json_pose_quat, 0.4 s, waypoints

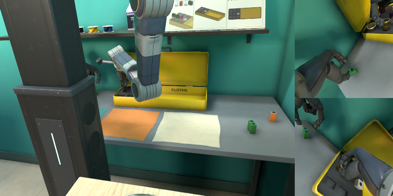R 487 75 88, 7 2 -100, 98 16 8, 13, tips 15 31 124, 24 58 125, 6 59 125, -10 43 56, -22 42 51. L 534 289 81, 4 -1 -100, -88 48 -4, 37, tips 15 -21 125, 24 -73 126, 7 -73 125, -10 -40 66, -22 -39 59. Base. Camera -551 -370 480, 88 27 -39, 26 -96 -6
{"right": {"position": [0.487, 0.075, 0.088], "rotation": [0.023, 0.647, 0.762, 0.031], "gripper": 0.013, "thumb": [0.015, 0.031, 0.124], "index": [0.024, 0.058, 0.125], "middle": [0.006, 0.059, 0.125], "ring": [-0.010, 0.043, 0.056], "little": [-0.022, 0.042, 0.051]}, "left": {"position": [0.534, 0.289, 0.081], "rotation": [0.013, -0.512, 0.859, -0.016], "gripper": 0.037, "thumb": [0.015, -0.021, 0.125], "index": [0.024, -0.073, 0.126], "middle": [0.007, -0.073, 0.125], "ring": [-0.010, -0.040, 0.066], "little": [-0.022, -0.039, 0.059]}, "base": [0.000, 0.000, 0.000]}

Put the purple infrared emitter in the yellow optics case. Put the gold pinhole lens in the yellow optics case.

{"right": {"position": [0.487, 0.075, 0.084], "rotation": [0.023, 0.646, 0.762, 0.031], "gripper": 0.000, "thumb": [0.017, 0.047, 0.119], "index": [0.022, 0.049, 0.122], "middle": [0.006, 0.054, 0.122], "little": [-0.021, 0.042, 0.051]}, "left": {"thumb": [0.015, -0.020, 0.125], "index": [0.024, -0.072, 0.126], "little": [-0.021, -0.039, 0.059]}}
